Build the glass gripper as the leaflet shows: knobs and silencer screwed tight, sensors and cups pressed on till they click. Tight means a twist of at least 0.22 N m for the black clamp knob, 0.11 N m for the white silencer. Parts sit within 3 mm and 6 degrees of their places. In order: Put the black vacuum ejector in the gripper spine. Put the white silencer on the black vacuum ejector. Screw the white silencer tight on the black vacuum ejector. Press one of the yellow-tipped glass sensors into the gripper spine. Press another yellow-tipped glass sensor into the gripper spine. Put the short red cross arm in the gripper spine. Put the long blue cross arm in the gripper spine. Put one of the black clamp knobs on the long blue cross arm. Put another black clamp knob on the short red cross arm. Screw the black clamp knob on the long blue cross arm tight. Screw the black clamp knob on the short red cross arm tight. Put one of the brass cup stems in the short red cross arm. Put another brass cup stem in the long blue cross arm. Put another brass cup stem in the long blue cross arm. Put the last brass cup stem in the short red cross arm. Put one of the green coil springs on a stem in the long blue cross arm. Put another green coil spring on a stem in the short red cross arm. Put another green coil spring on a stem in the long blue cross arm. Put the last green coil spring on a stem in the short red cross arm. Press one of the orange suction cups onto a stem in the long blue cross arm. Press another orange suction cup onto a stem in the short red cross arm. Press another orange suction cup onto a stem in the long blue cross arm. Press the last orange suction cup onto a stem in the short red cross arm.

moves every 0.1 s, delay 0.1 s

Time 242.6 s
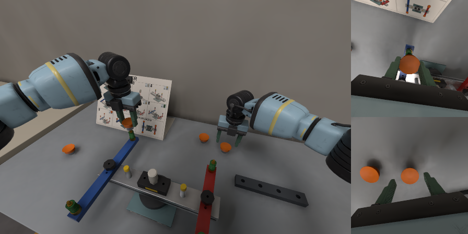C537 R556624359500600500595499467069e594560292 L455591354500600500595500467044e405543295

L500505500
L500506500
L500505500
L500505500
L500505500
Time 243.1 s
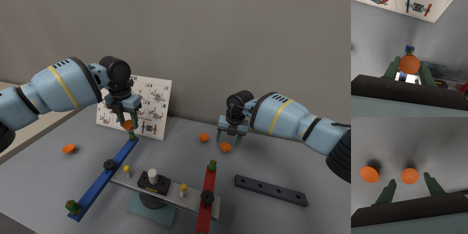C537 R556624359500600500595499467069e594560292 L455593354500600500595500467046e405545295

L500506500
L500505500
L500507500
L500509500
L500511500
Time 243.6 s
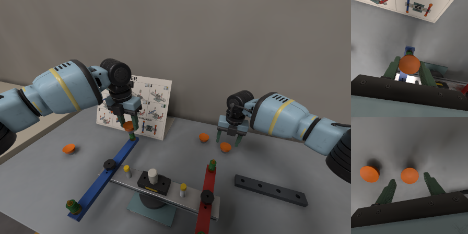C537 R556624359500600500595500467069e594560293 L455595355500600501595500467046e405546295

L500513500
L500501501500500500500
hold
L500500500
R500499500
